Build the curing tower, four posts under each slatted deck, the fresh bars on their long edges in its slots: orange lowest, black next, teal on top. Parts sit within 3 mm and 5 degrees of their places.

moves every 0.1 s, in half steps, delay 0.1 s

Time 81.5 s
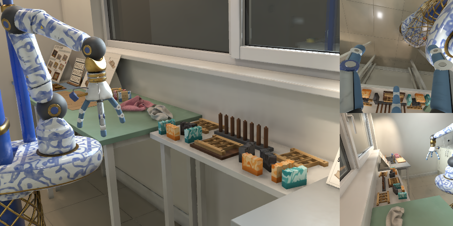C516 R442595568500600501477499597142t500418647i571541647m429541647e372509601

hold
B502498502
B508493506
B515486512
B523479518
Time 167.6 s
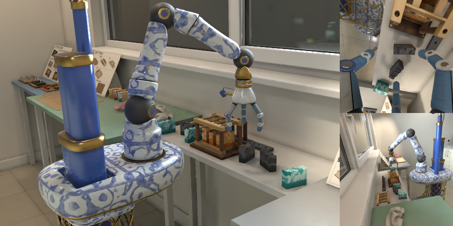C516 R565617616499600501593500537108t500438647i553531646m446531646e498514617

R547546439498510499500
R526544465499506497500
R510532485
R505514493
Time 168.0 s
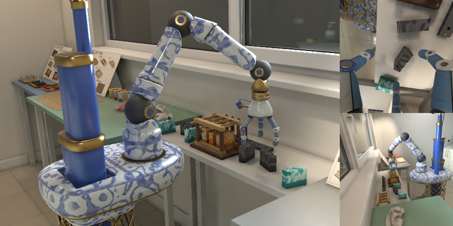C516 R577626600499600500596501527108t500438647i553531646m446531646e512521619

hold
R500502500
hold
hold
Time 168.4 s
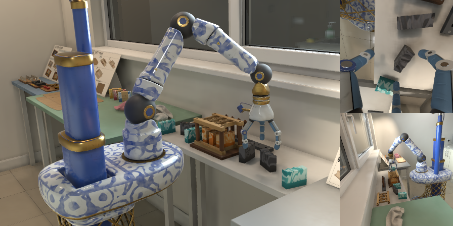C516 R578629599500600500596500527108t500438647i553531646m446531646e513522619

hold
R500516500
R499534497
R499544497
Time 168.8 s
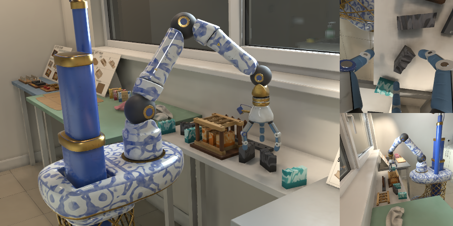C516 R578630599500600500596500527108t500438647i553531646m446531646e514522619

R501542498502500501500t500504500i497498500m503498500
R500534500t500510500i492496500m508496500
R500526500t500502500i498499500m502499500
R498516499t500505500i494496501m506496501
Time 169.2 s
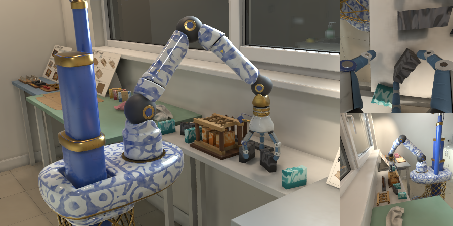C516 R578640599499600501596501527098t500444647i549529646m450529646e519526620

R500510500t500497500i498499500m502499500
Rt500504500i496497500m504497500
Rt500502500i496498500m500500499
Rt500504500m499501500
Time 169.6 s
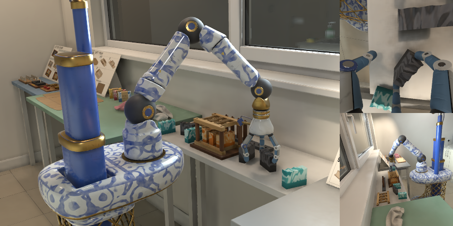C516 R578642598499600501596500527093t500444647i546527647m453527647e520527620

Rt500503500i500501500
Rt500503500i501501500
Rt500501500i497498500m504498500
Rt500507499i488493498m513493499
Rt500513498i479488496m521488497
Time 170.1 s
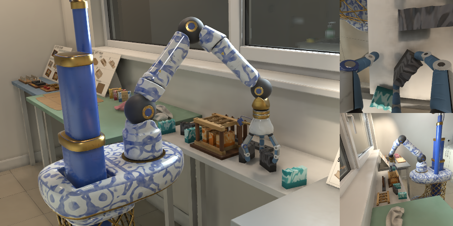C516 R578642598499600501596500527090t500448647i545526647m452527647e520527620

Rt500515498i477488496m523488497
R500496500t500496500i499503500m503501500
R499474502i501505501
R496448505500494500500e468478500
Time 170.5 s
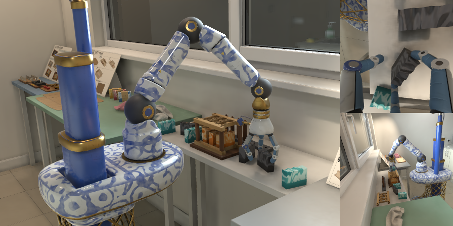C516 R578641599499600501596501527079t500457646i545520646m454522646e520527620

R489420517501474498500i498505500m505504500e447462492
R481406533501452498500i496504500
R470408551501436496500m505502500
R463420563501426496500i495502500m505500500
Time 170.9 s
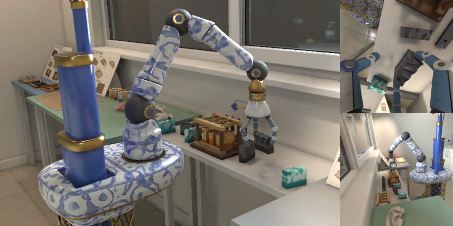C516 R575624604501600501587498549088t500450646i547527647m455527647e509519618

R457430571500422496500i494500500
R453436578500422496500
R451444584500422496500i493498499m506498500
R449450588500422496500
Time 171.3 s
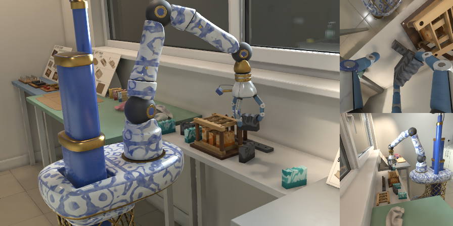C516 R565609619504600503547495588089t500450646i546528647m455527647e493510609

R448456589498422495500i493497499m507497500
R448458589498422495500i493497500
R447462589498422495500i492497500m508498500
R446470591498424495500i492497500m508498500
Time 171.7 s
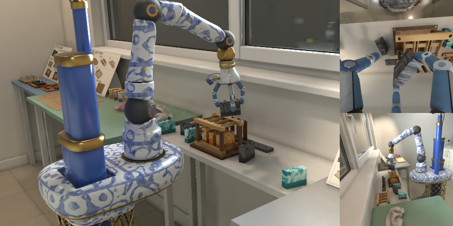C516 R556601635507600504497496600087t500450646i546527646m455526647e483507601

R444488594498430495500i491497499
R446506591498442495500m509498499
R464528561499464497500i490497499m509498499
R484542526500486500500
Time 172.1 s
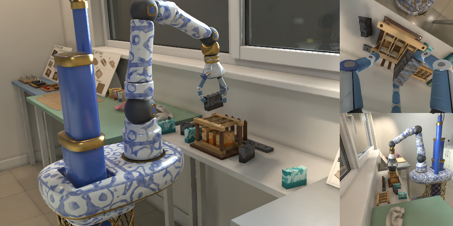C516 R542599656509599505445501584086t500450646i545525646m455525647e480507602

R496534505i490498500m510498499
R500516500i489498500
R500504500
Ri488498499m511498499
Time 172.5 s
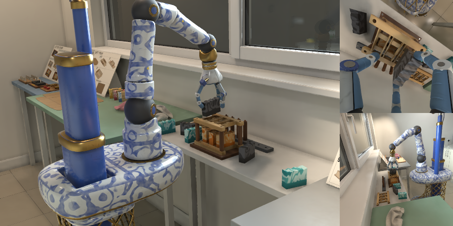C516 R541605658509599506443500582086t500450646i545525647m455525647e481507605

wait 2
Ri487499499
Rm512498499
hold
Ri486499499
R500500500
R499508497503498499500m513498499
R499516497m513498498
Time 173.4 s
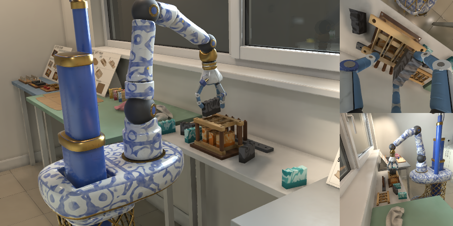C516 R541605658509599506443500582086t500450646i545525647m455525647e481507605

R498518499i485498498m514498498
R498516499
R498510499499500502500
R499504497499500504500m515498498
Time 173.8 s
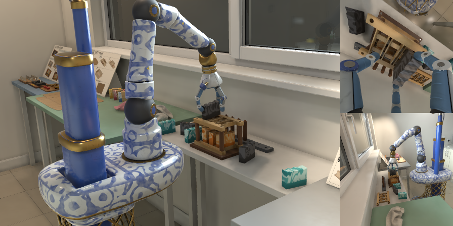C516 R541609658509599507442500582086t500450646i545525647m455525646e482508606

R502504501495500509500i485498498
R506504502491500512500i484498498
R507504505491500512500m516498498
R505504504494500510500m516498499
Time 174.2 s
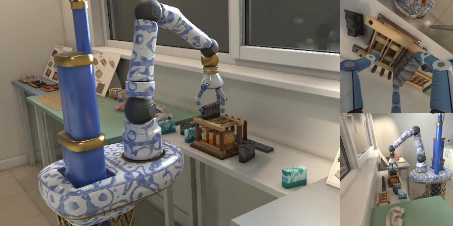C516 R541610658504600503442500582086t500450646i545525646m455525646e484509610

R503502503m517498499
hold
Ri483498498
Rm518498498
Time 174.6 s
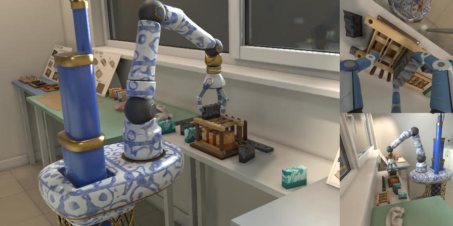C516 R542611658499600500442499582086t500450646i545525646m455525647e486510614

hold
Ri482497498
hold
Rm519497498
hold
R501498498
R501500498i481497498m520497498
R501502498e495502507
R499504497t500496501i484499499m517498499
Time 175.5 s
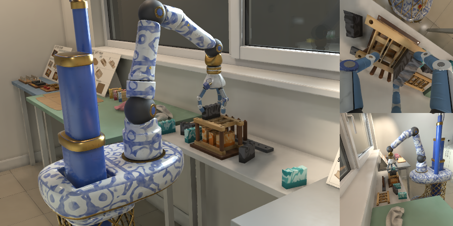C516 R542611658499600500442499582086t500450646i545525646m455525647e486510613

R498502499t500491501i489502500m512502500
Rt500486500i496506501m505506501
Rt500487499i499508501m502507501
Rt500492500i501507501m500507501
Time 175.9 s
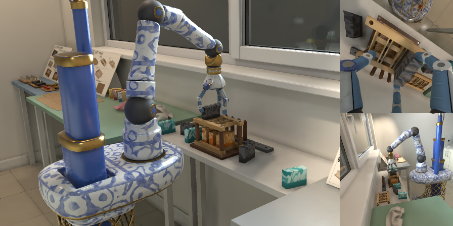C516 R542611658499600500442499582096t500440647i546529647m455529647e485510614

Ri503505501m498505501
Rt500499500i504505500m497505500
Ri504504500m496504500
R500500500i508499499m492499499
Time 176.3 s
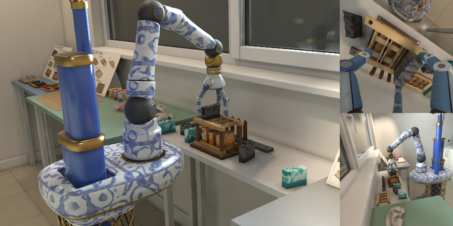C516 R542611658499600500442499582108t500434647i549536648m452536648e485510614

Ri507497499m492497499
Ri506496499m493496499
hold
R500496500
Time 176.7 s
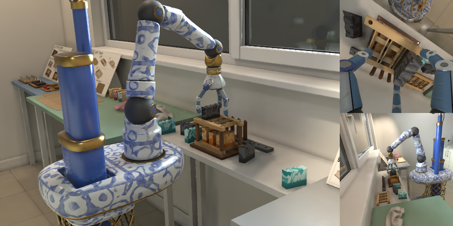C516 R542611658499600500442499582115t500434646i556533647m444533647e485510614

R500474500
R497450503500504500500
R482436523497518501500
R465436546497534501500t500504501i498499500m501499500
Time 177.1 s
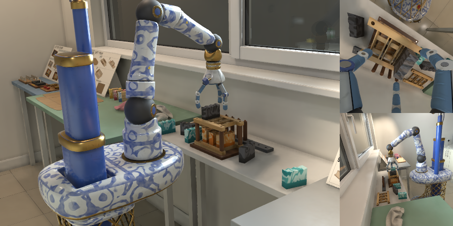C516 R542606658499600500443499582116t500434646i557533647m443533647e484509612

R445464571495552502500m502499500
R430496587495564502500t500509501i491495501m509495501
R425522593492572503500t500501500i498499500m503499500
R427534590493572502500t500504500i493496501m506496501
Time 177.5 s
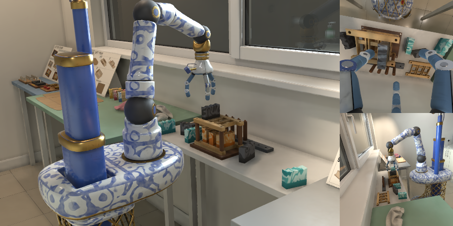C516 R531598671498600497475502597109t500438647i555531647m445531647e481510615

R433550586494572500500t500497499i502501499m498501499
R437566579494572500500t500501500i495497500m505497500
R450584564494570500500t500497499i503502499m497502499e482538579
R463594546494562500500e482542575
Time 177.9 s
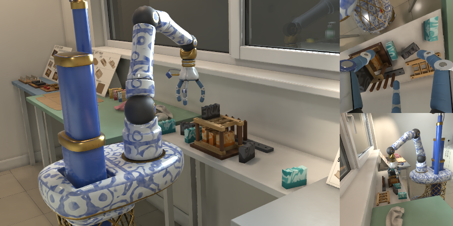C516 R514610691495599491534510593102t500440647i550529647m450529647e479515630

R479584526496542499500
R492566510500520500500
R499540502
R500518500
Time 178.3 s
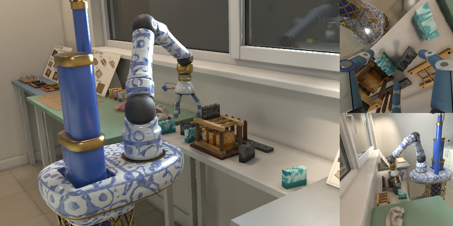C516 R510625695493599489557513581108t500438646i553531647m446531647e477523643

R501506498501500498500
hold
R500500500
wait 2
R503518503
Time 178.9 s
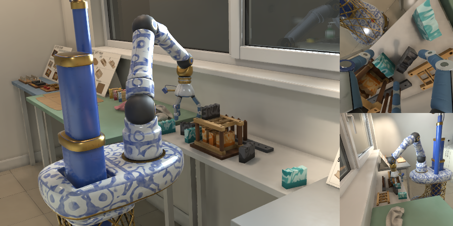C516 R510628695493599490558512581108t500438646i553531647m446531647e477523643

R504536506499502502500
R503542503
R500540500t500506500i497498500m502499500
R499534497t500508500i493496500m507496500
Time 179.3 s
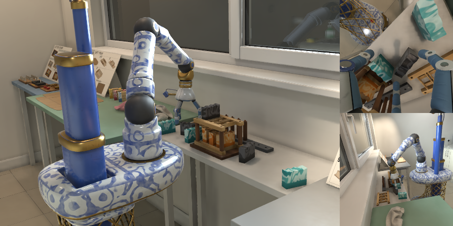C516 R511634696492599489558513580108t500438646i553531647m446531647e478526647

R500526500i490494500m510494500
R500518500t500506500i495497500m504498500
R500510500t500505500i496497500m504498500
R500504500t500497501m503499500
